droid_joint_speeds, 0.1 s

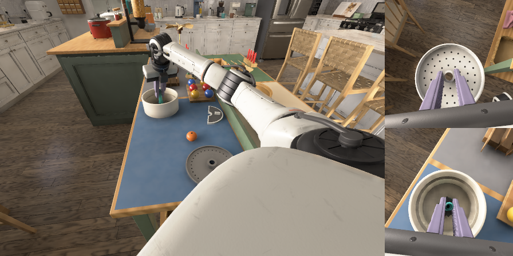R joints 75 49 -53 54 -123 82 25, 646 -532 84, 38 -18 -91, -44 -90 -1, 15. L joints 93 47 -66 116 84 -98 -131, 475 169 195, 39 -12 -91, -31 -95 0, 24. Torso joints 327. Base. Head -54 40. Camera 116 -66 446, 45 -62 -64, -81 -59 0

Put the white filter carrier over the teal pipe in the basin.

[0.07, 0.01, 0.00, 0.02, 0.00, 0.08, 0.00, 1.00, 0.00, 0.01, 0.01, 0.01, 0.01, 0.00, 0.00, 1.00, -0.002, 0.000, 0.000, 0.00, 0.00, 0.00]
